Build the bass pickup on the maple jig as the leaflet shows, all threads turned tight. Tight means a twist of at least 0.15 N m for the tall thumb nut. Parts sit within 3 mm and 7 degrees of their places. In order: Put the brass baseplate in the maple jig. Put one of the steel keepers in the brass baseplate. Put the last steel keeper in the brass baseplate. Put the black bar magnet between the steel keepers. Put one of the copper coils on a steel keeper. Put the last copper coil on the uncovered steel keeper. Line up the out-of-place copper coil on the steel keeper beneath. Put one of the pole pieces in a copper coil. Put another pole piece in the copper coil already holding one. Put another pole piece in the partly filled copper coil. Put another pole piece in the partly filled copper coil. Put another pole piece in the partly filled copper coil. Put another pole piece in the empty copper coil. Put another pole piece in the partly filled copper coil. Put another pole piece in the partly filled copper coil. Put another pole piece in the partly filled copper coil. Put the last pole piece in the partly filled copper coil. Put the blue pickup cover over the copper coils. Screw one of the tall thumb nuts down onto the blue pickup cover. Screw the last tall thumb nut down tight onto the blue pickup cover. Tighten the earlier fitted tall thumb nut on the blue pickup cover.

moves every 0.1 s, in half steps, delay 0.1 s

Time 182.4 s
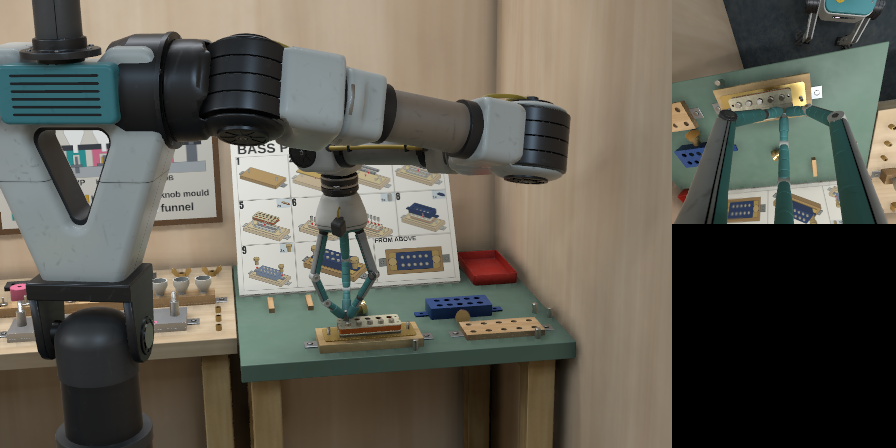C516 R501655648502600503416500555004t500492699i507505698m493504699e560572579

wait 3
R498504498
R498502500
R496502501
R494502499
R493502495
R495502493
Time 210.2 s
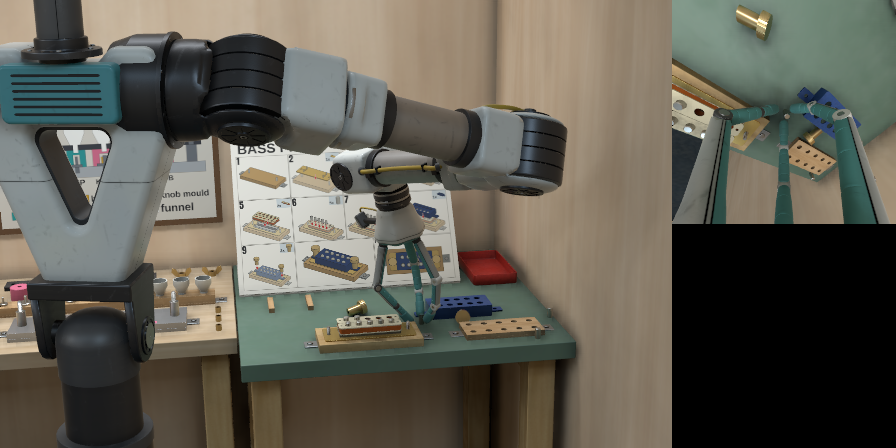C516 R531663664520598506594479528021t500484700i515509700m485509700e559575579

R502468500498500509500
R506462501495500517500
R509468502492500524500
R511474504491500526500
R509480504491500526500
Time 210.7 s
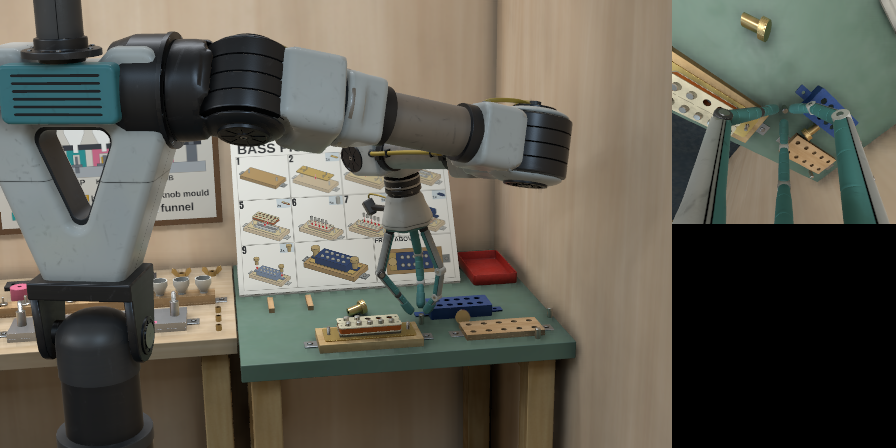C516 R532658664508600503595491529018t500484700i514508700m487508700e560572578

R504486501
hold
R498496498499502504500
R498496498
hold
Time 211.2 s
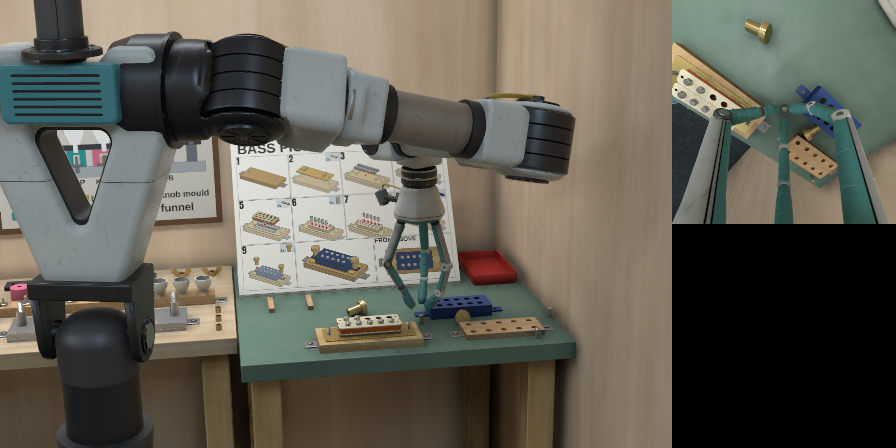C516 R532657664500600500596500528018t500484700i514508700m487508700e560571578

hold
hold
R500512498500498500500
R500526498
R500536498e498506500
R500532498
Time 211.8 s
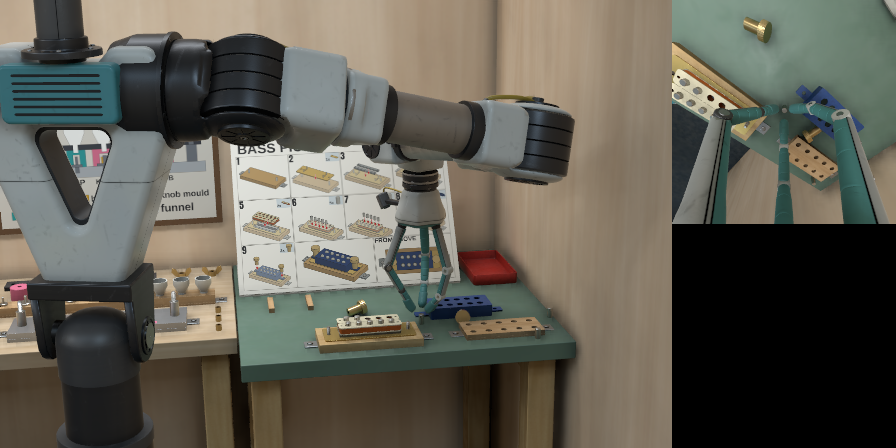C516 R532661664500600499596500529018t500484700i514508700m487508700e560572578

R500520498
hold
hold
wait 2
Rt500506500i495497500m505497500
hold
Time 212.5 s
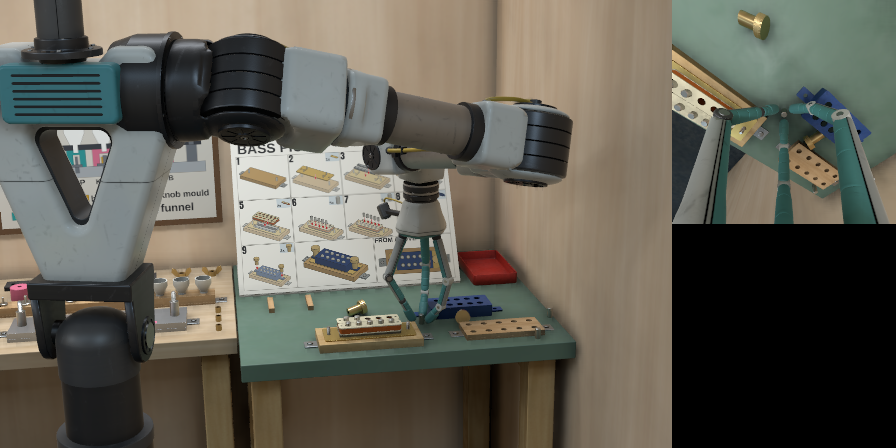C516 R533663664500600500596500529018t500485700i514508700m487508700e560572578

Rt500505500i495497500m505497500
Rt500505498i494496497m506496497
Rt500501499i498499499m501499499
Rt500501500m501500500
Rt500501500m502499500
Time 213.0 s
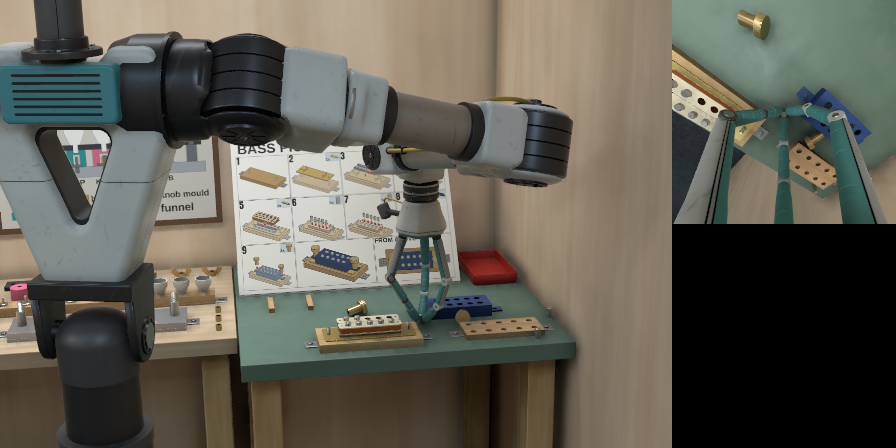C516 R533663664500600500596500529007t500490699i509505699m491505699e560572578

Rt500505498i493496497m508496497
Rt500507497i491495496m509495496
Rt500505498i492495497m508496497
Rt500505498m508495497
Rt500506498i492495497
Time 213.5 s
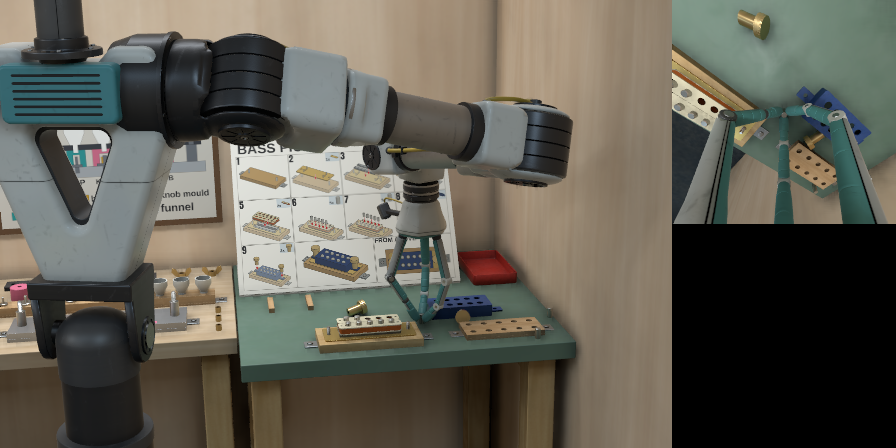C516 R533663664500600500596500529005t500491699i508505699m492504699e560572578

hold
hold
R498478498t500509497i487493495m513493495
R495460497502498500500t500512496i483491493m517491493
R484434491502488500500m517490492
R470424481500474500500t500512495i484490492
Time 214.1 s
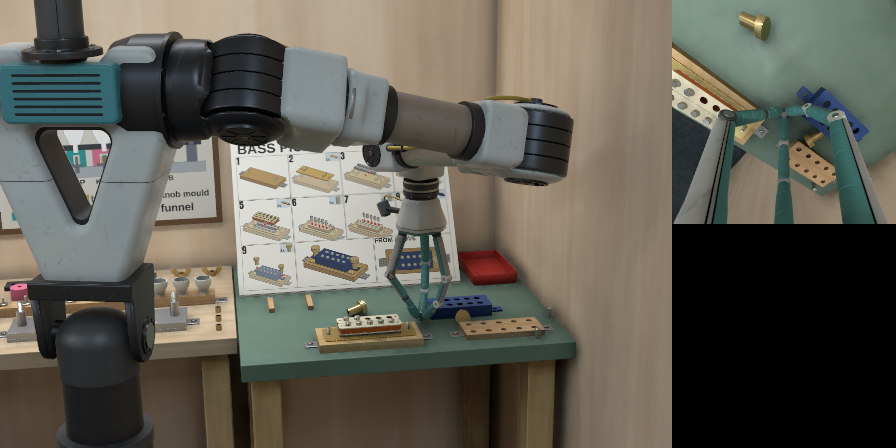C516 R532659664500600500595500531004t500492699i507504699m493504699e561571577

R449430467500454498500
R431450456500438498500
R419472450500426500500
R417486448498422500500
R423496449498426500500
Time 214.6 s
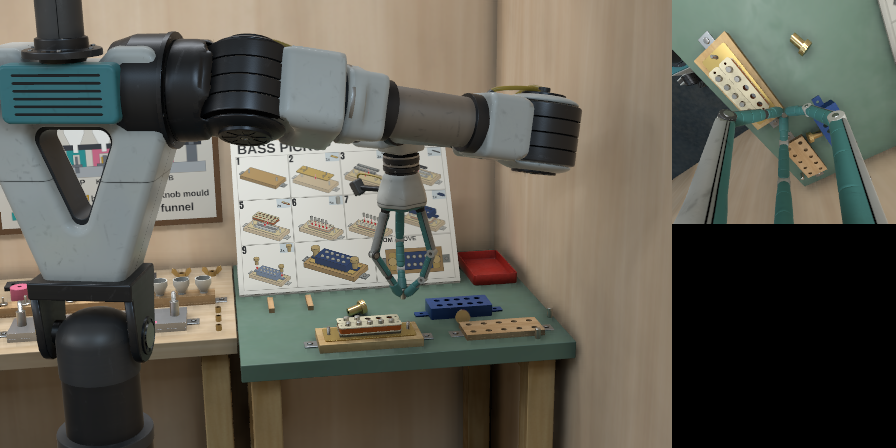C516 R520649656500600501575499566004t500492698i507504699m493504699e562568575

R430504454498434500500
R444510464500450500500
R460516473500464500500
R477512484500480500500
hold
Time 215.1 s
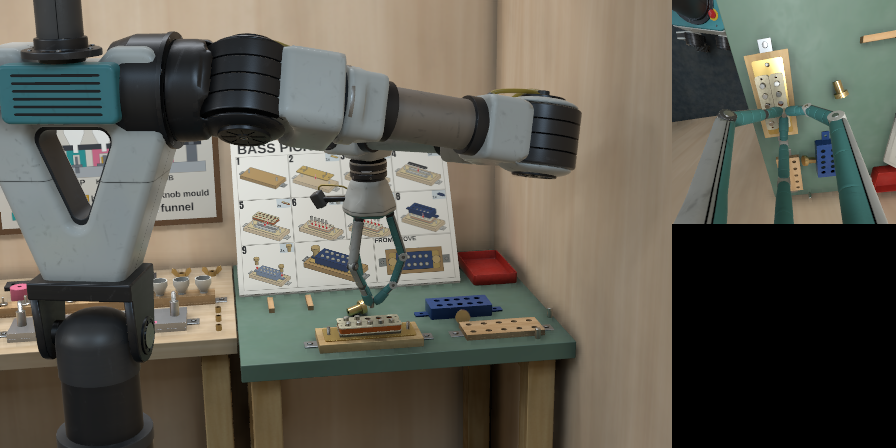C516 R510651650501600501549499587004t500492698i507504699m493504699e562570575

R493500497
hold
hold
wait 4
R500504498
R500510498498500500500e504492497
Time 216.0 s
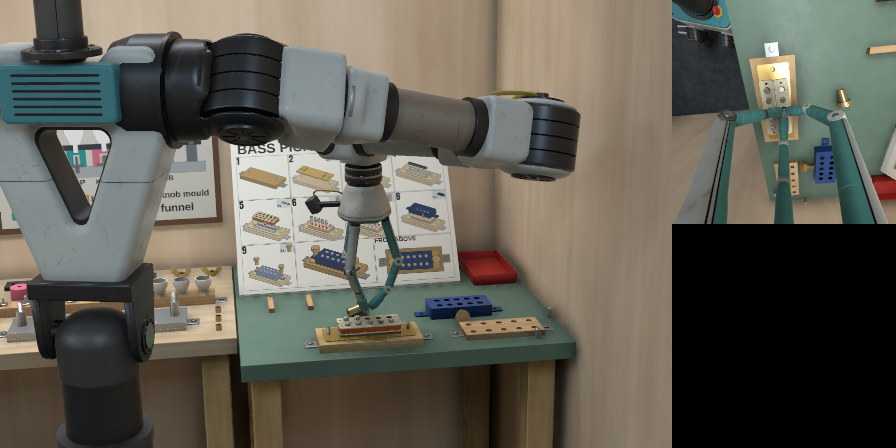C516 R509652649500600500547499588004t500492698i507504699m493504699e562570575

R500514498e502494500
R500514500e502498498
R498512498
R498512498
hold
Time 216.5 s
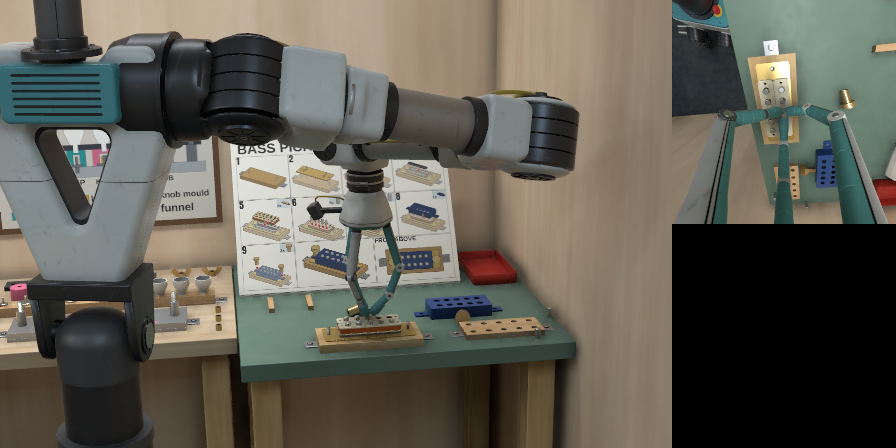C516 R509655649500600499547500588004t500492698i507504699m493504699e561570576

hold
hold
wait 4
Rt500506498i492495497m509495496
Rt500499500i500500501m500500501
Ri501500500m499500500
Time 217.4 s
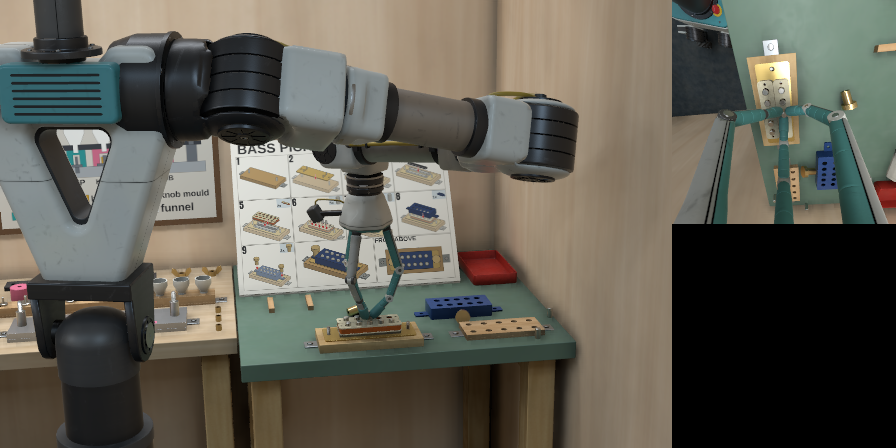C516 R509656649500600499547500588005t500491698i508505699m492504699e561570576

Rt500499500i501501500m499501500
Rt500498500i501501499m499501499
Rt500497500i502501500m498501500
Rm498501500
Ri502501500m497502500
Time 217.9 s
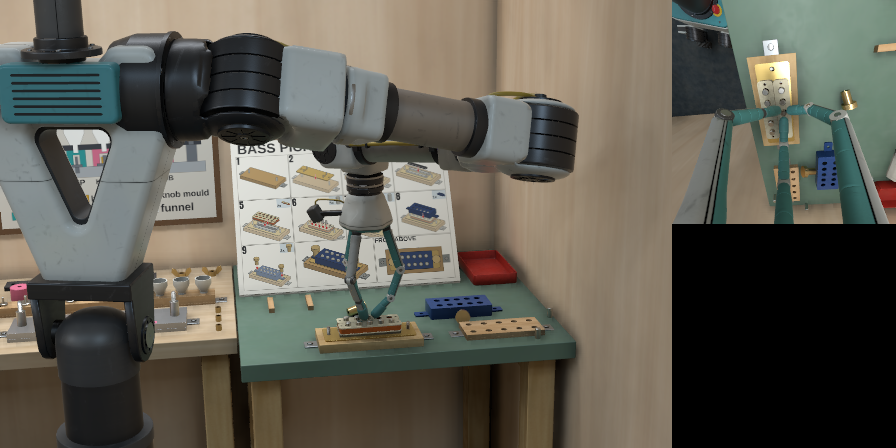C516 R509656649500600499547500588012t500487699i511506699m490506699e561570576

Rt500499500i502501500
Rt500498501i502501500
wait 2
R498476498
R504456497500498500500
R529440494502488500500
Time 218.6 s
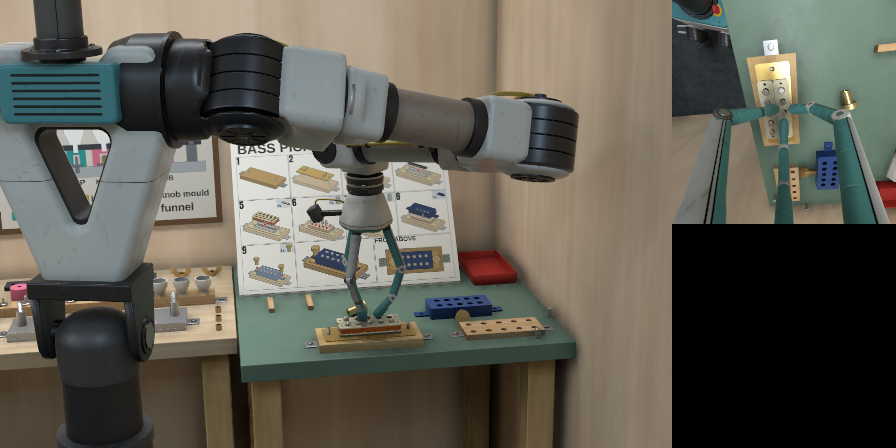C516 R509654649500600499547500588017t500485700i513507699m487507699e562569575

R563442490504478497500
R601456487507466495500
R625474485507458495500
R637488484507454493500
R643496483506452491500
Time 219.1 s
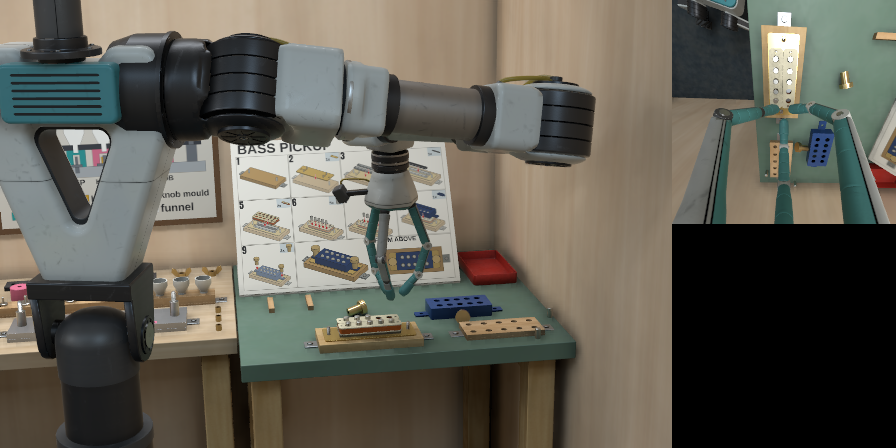C516 R526646648502600503530496595017t500485700i513507699m487507699e566561563

R643498483508450488500
R645498483508450488500
R645498483506450489500
R643498483506452489500
R634508485506454489500
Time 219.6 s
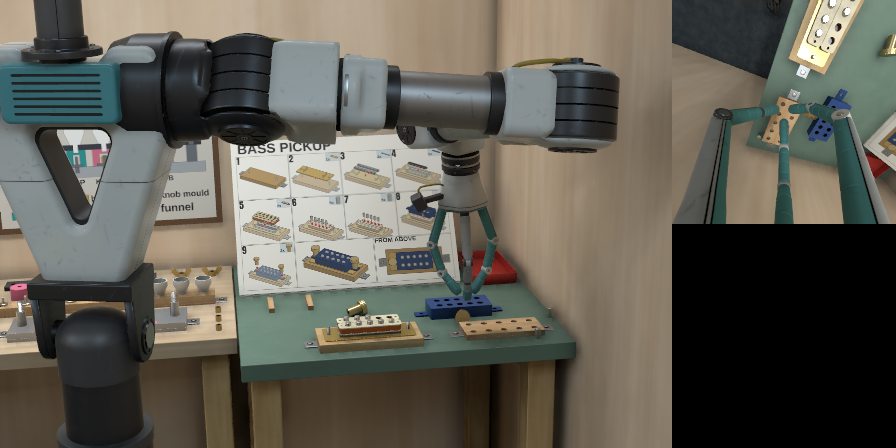C516 R558646645507599510492491599017t500485700i513507699m487507699e568554549

R618518488504460489500
R592534491504468489500
R564546496502478491500
R536552497
R516548499
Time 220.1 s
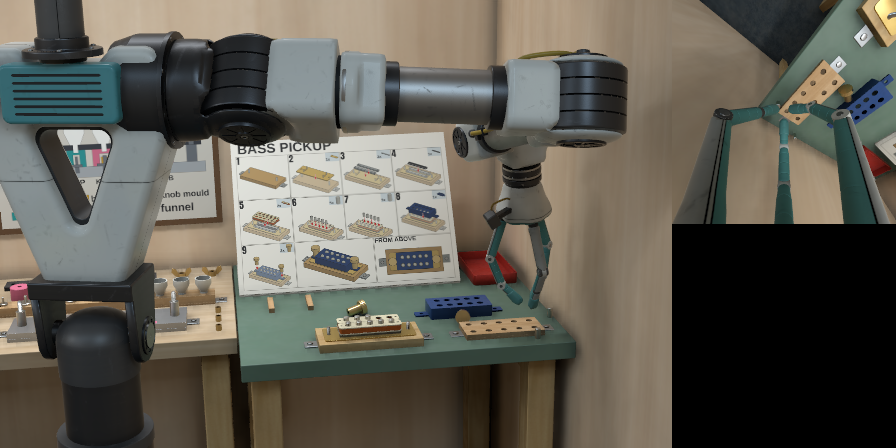C516 R577653644510599514471490595017t500485700i513507699m487507699e568554546

R506532499
R500516500
hold
hold
hold
